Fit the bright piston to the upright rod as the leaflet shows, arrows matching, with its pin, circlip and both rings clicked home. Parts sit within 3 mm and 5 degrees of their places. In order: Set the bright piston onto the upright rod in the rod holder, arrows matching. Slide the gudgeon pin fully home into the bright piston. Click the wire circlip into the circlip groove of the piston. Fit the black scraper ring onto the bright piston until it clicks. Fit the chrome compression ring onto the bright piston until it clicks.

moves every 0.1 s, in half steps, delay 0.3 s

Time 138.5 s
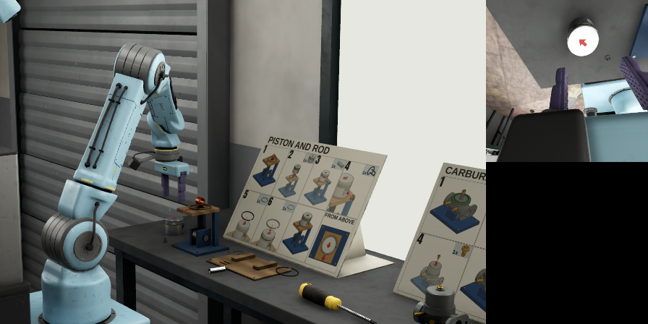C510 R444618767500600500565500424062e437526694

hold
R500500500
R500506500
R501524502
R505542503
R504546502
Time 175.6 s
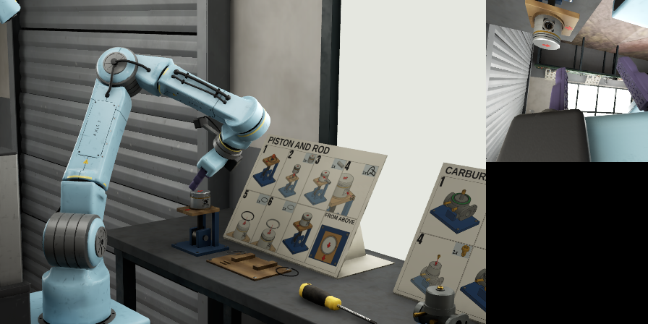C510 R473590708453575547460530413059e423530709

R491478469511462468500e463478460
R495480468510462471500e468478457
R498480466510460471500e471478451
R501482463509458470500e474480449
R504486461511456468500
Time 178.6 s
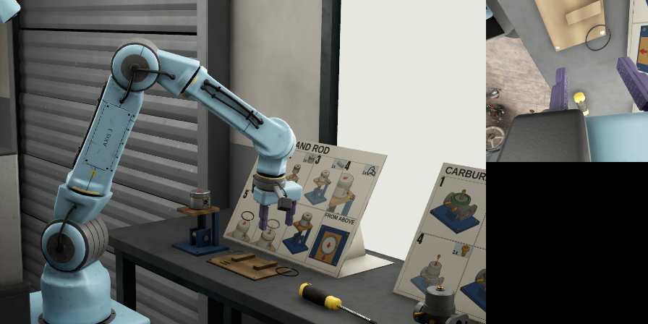C510 R509614669492599515582498557059e443522653

R518532503495478494500e525512516
R514530504495478497500e522512515
R512526506495480497500e520510512
R511522504498484497500e517508512
R508518504498486497500
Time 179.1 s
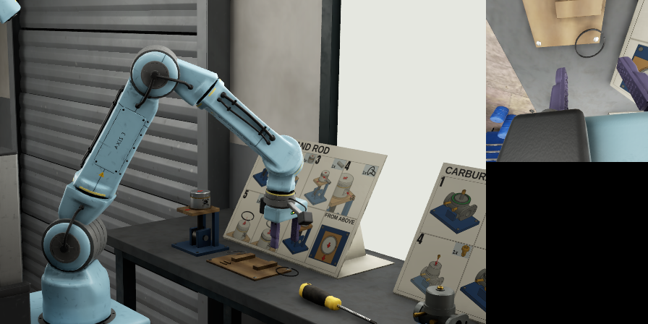C510 R515624670495600508565497576059e451526657

R507514502496490498500
R505510503497492500500
R504508502499494498500
hold
hold
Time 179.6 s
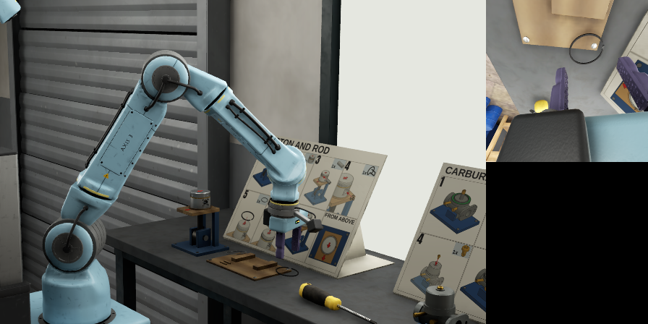C510 R518630671496600504554499584059e456528660

hold
R502522499498500501500
R500544497
R500552500
R500540503
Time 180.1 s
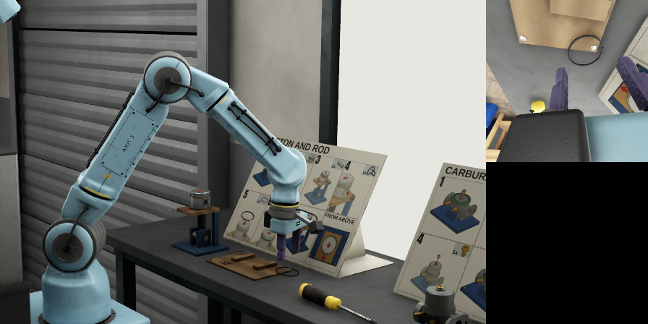C510 R519631672497600503551499586059e457529660

R500522503
hold
hold
R500502500501500502482
hold
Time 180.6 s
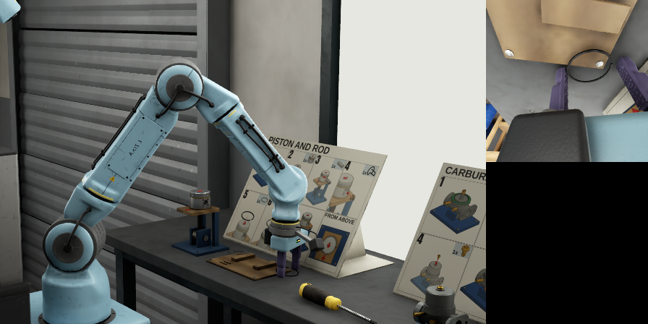C510 R519641672496600502551500586059e462533660

hold
hold
hold
hold
hold
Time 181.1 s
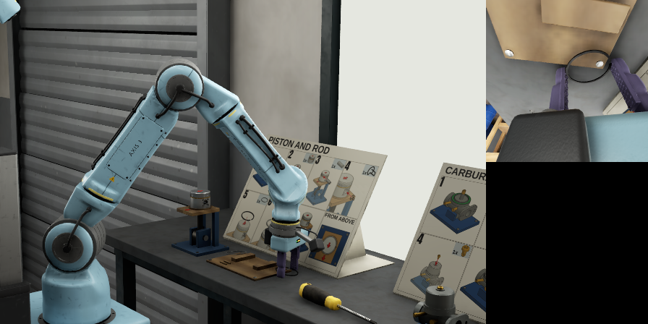C510 R519641672496600503551500586051e463533660

hold
R495478504499504498500
R487454513499514498500
R466444540499538498500
R447448562498564497500
R438446573496572495500
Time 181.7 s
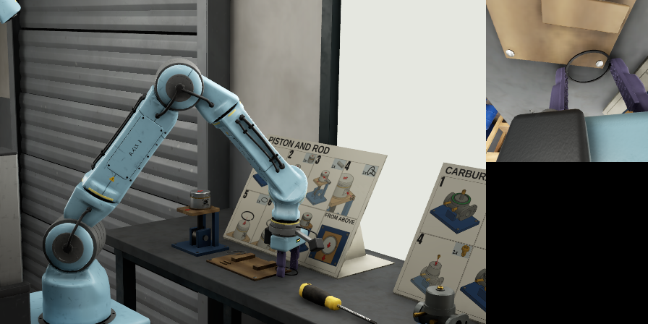C510 R518639672496600503552500586051e461532660

R436438571496574495500
R438432570496574495500
R438432567495570497500
R438430567494570499500
R440428569494572499500
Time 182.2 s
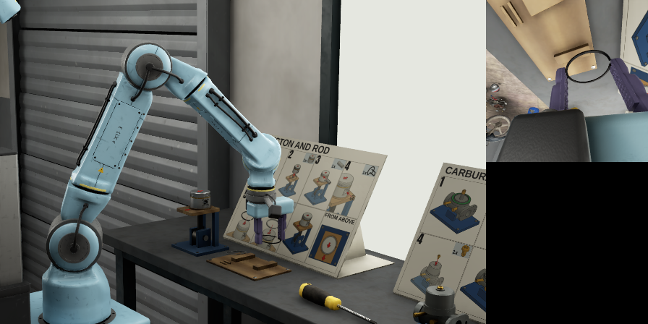C510 R505624688501600501589498546051e442522669

R438426570494576499500
R436430571494576499500
R436440574494576499500
R431452578493578501500
R433482576494578502500
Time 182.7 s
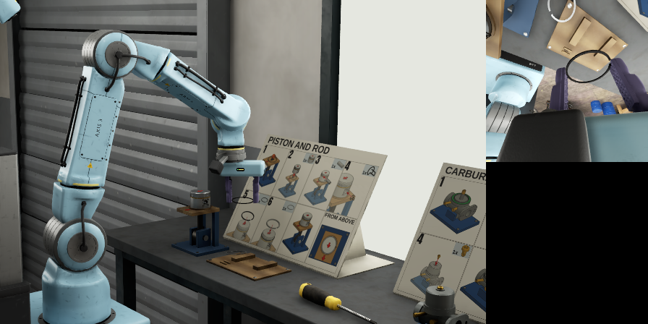C510 R490606705503600496599497487051e424517671

R436514574495574504500
R451536557495558504500
R469544535498534504500
R485534517501518502500
hold
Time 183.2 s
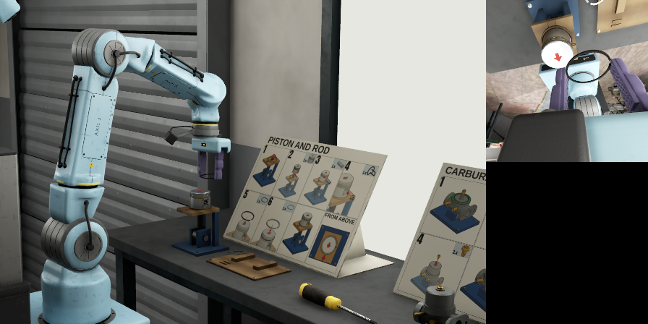C510 R472595725498600491566495425051e420517674

hold
hold
R501508502
R501514502497500500500
R502518503
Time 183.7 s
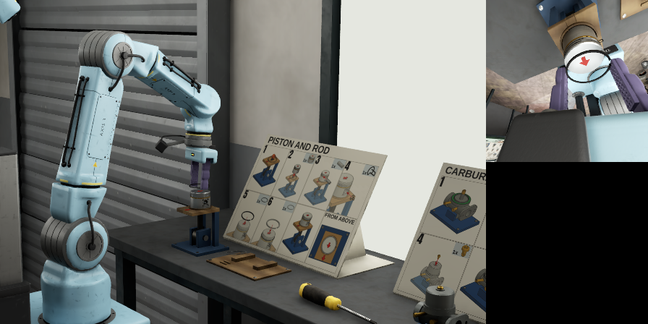C510 R466602732493599491547495412051e422518678

R501516502
R500518500
R500516500
R500512500
hold
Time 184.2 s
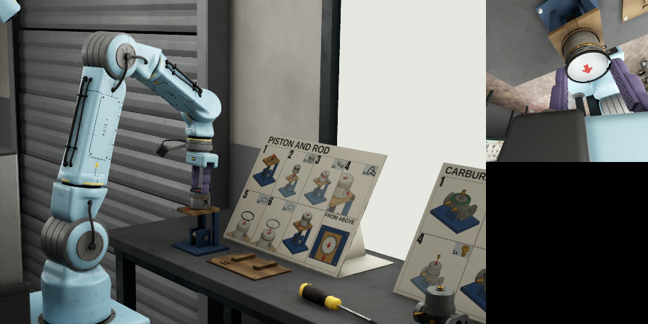C510 R466606732493599489547494412051e424519680

hold
R500508500
R500512500
R500518500
R500522500
hold
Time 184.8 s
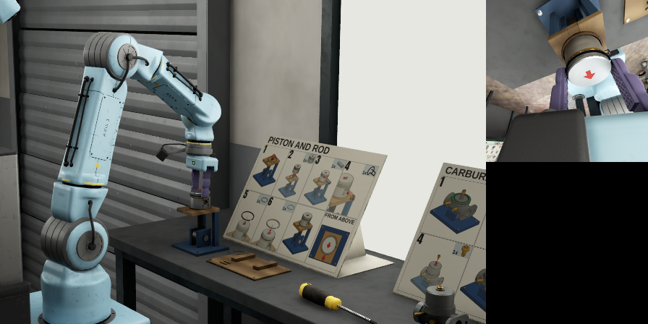C510 R466608732494599489547493412051e424519680

R500516500502500503500
R500508500
R500500500
R500494500
R500490500
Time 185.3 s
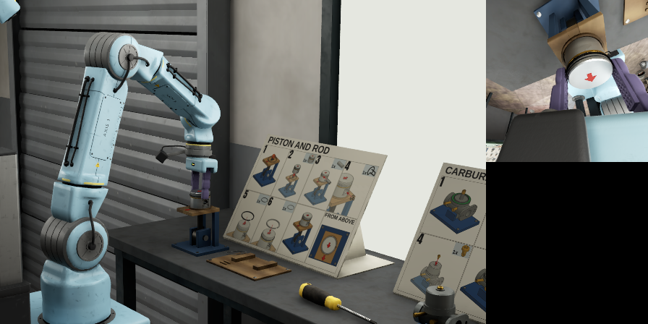C510 R466609732495599488546492412051e425519681

hold
hold
R500492500499500498510
R500492500499500498508
R500494500
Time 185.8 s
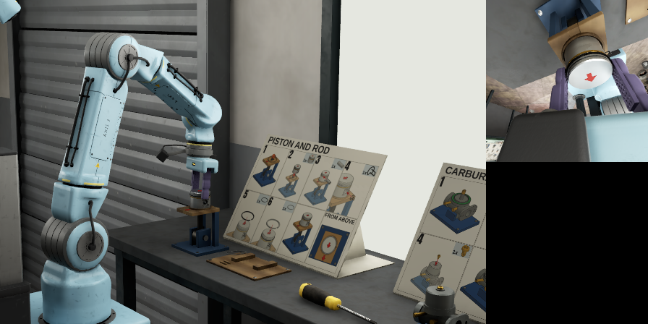C510 R466608732493599490547494412051e424519680

hold
hold
hold
R498480501
R501456502500506500500
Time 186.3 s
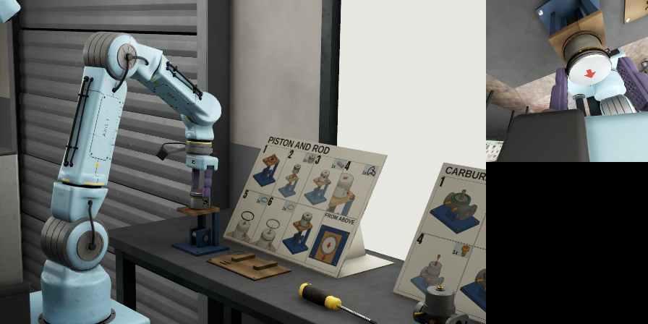C510 R466607732493599490547494412059e424519680

R519442495503530498500
R540448486505556496500
R549476479503570495500
R554508478503576495500
R557532478502580493500
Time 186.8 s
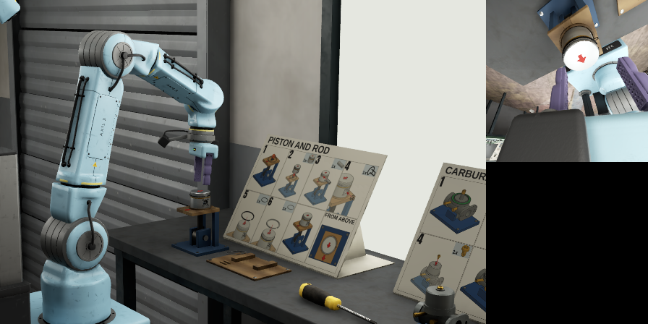C510 R469598732493599492532495405059e422518678

R555542476501580492500
R555548476501580492500
R557552475499578493500
R557556475499578493500
R551564477498574494500
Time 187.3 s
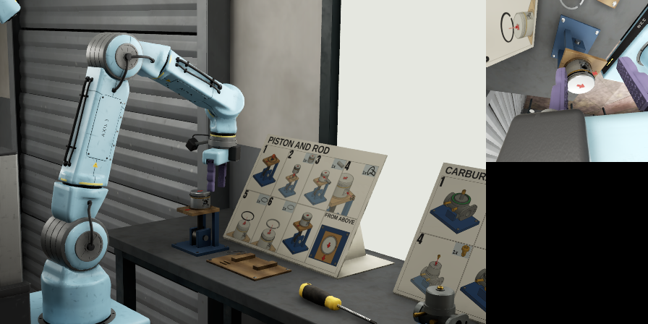C510 R484603725496600498460497408059e426519678

R542576482496560495500
R533584487496546495500
R518576491499526496500e530522538
R506560495500510497500
R500532500500502500500
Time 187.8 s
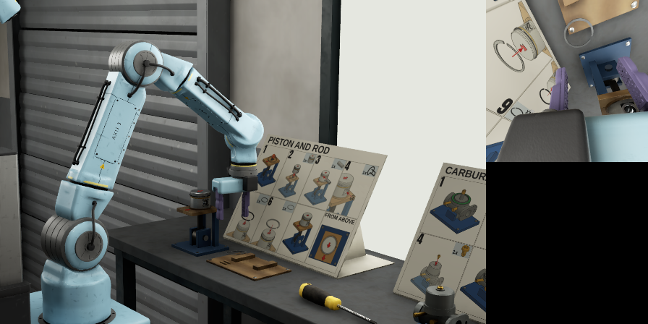C510 R497621719500600497413499451059e436523686

R500510500
hold
hold
R499522498
R500542497499500498500
R500548497
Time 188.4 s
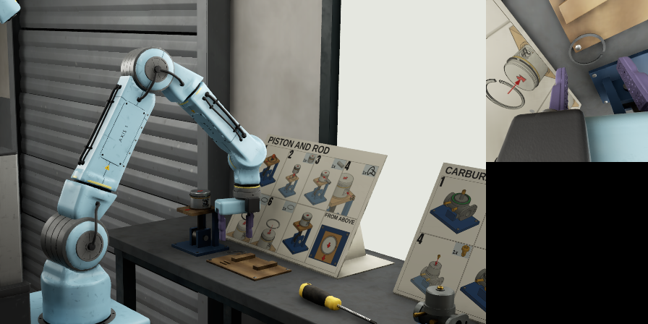C510 R499631718501600497409500459059e442527692

R498538497
R498520497
R499506498
hold
R500502500
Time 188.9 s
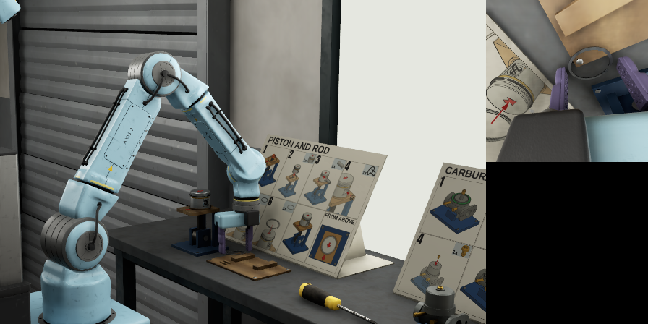C510 R499640718502600496409500459059e446530695

R500502500500500500482
hold
hold
hold
hold
hold
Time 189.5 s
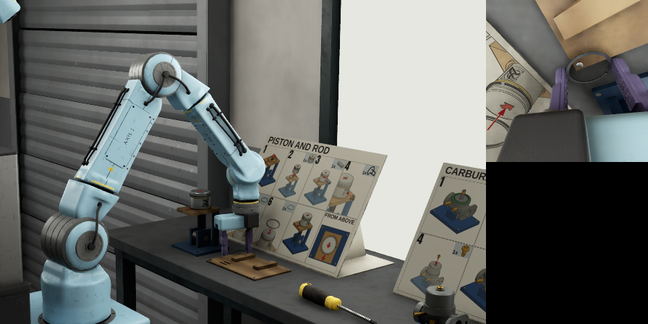C510 R499641717502600496409500459052e446530695

hold
hold
R498478501500498500500
R496448501500494500500
R490416503501482502500
R485398507501470502500
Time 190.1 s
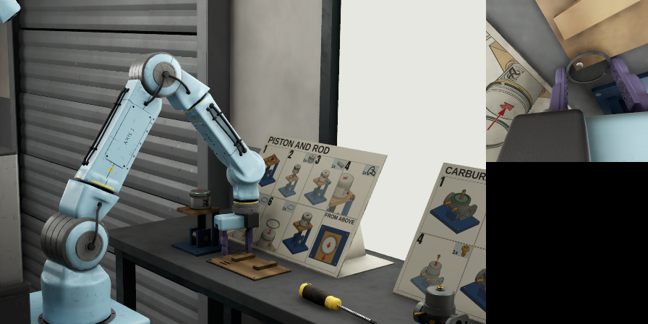C510 R499641717502600496409500459051e446530695

R479388506501462502500
R475386510501456504500
R469396512501444504500
R462410513502432506500
R456440515501424507500
